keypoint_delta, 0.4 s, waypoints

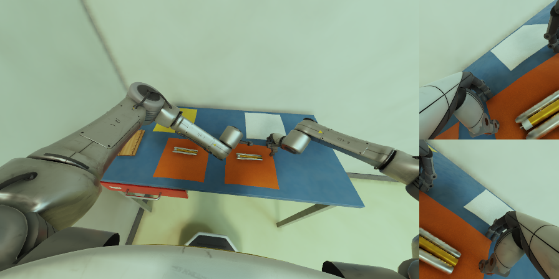R 334 634 456, 0 100 3, 12 -3 99, 50, tips 13 17 134, 25 83 135, 6 84 135, -11 84 132. L 117 636 484, 1 100 2, -10 2 -99, 49, tips 13 -18 134, 25 -84 136, 7 -84 135, -12 -84 132. Base. Head 6 50. Camera 795, 0 77 64, 100 0 0

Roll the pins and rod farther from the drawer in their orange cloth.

R499501500t500500500i500500500m500500501r500500500 L500501498500499496501499505t500500500i500500500m500500500r500500500 B500500500 E500500
